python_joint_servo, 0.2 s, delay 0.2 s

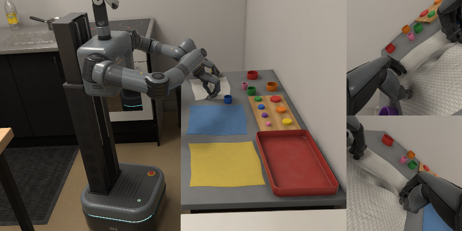R joints 77 26 -69 90 -135 76 -111, 535 127 17, 3 1 -100, 98 22 3, 0, tips 17 38 121, 24 52 124, 6 52 125, -13 48 121. L joints -3 66 -12 137 31 -79 60, 482 304 16, 0 1 -100, -97 -23 -1, 52, tips 17 -18 123, 27 -82 125, 6 -90 124, -14 -63 123. Torso joints 544. Base. Camera 780 -1424 829, -25 82 -51, 97 25 -7
right.servo_j([1.352, 0.456, -1.204, 1.566, -2.350, 1.322, -1.946])
right.gripper.move(0.000)
right.move_thumb(0.017, 0.038, 0.121)
right.move_index(0.024, 0.052, 0.124)
right.move_middle(0.006, 0.052, 0.125)
right.move_ring(-0.013, 0.048, 0.121)
left.servo_j([-0.044, 1.146, -0.212, 2.393, 0.534, -1.386, 1.052])
left.gripper.move(0.052)
left.move_thumb(0.017, -0.018, 0.123)
left.move_index(0.027, -0.082, 0.125)
left.move_middle(0.006, -0.090, 0.124)
left.move_ring(-0.014, -0.063, 0.123)
torso.move(0.544)
base.move(0.000, 0.000, 0.000)

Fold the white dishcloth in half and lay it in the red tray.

right.servo_j([1.351, 0.457, -1.207, 1.567, -2.342, 1.327, -1.949])
right.move_thumb(0.022, 0.070, 0.105)
right.move_index(0.022, 0.028, 0.113)
right.move_middle(0.006, 0.036, 0.118)
right.move_ring(-0.013, 0.048, 0.120)
left.servo_j([-0.045, 1.145, -0.212, 2.393, 0.536, -1.385, 1.051])
left.gripper.move(0.000)
left.move_thumb(0.021, -0.059, 0.110)
left.move_index(0.024, -0.052, 0.119)
left.move_middle(0.006, -0.069, 0.122)
left.move_ring(-0.014, -0.071, 0.121)
